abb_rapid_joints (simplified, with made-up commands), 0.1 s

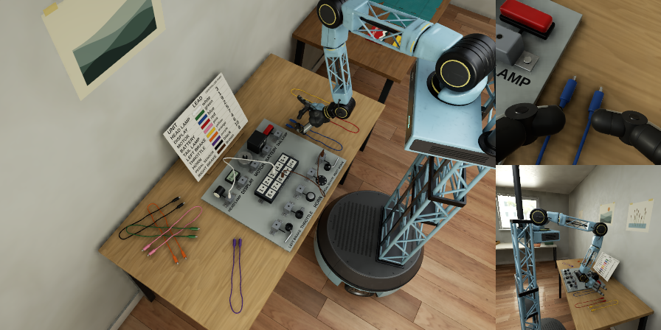R joints 32 95 -1 109 160 67 -111, 546 -214 45, 70 -8 -71, 3 -99 14, 22, tips 0 -24 158, 30 122 159, 0 22 160, -30 125 157. Torso joints 944. Base. Camera 468 1057 1657, 13 -51 -85, -97 -26 0
MoveAbsJ [32.2,94.6,-0.8,109.0,159.8,67.0,-111.3], v10, fine, tool0;
g_MoveTo 22.4;
Set_thumb [0.0,-24.0,157.9];
Set_index [30.3,121.9,159.5];
Set_middle [0.0,21.7,160.1];
Set_ring [-30.3,124.9,156.6];
Set_torso [943.7];
Set_base [0.0,0.0,0.0];

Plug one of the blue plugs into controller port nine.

MoveAbsJ [32.7,95.4,-1.5,104.9,158.5,64.0,-109.6], v200, fine, tool0;
g_MoveTo 22.2;
Set_thumb [0.0,-23.9,157.9];
Set_index [30.3,125.5,156.0];
Set_middle [0.0,21.5,160.0];
Set_ring [-30.3,124.6,156.9];
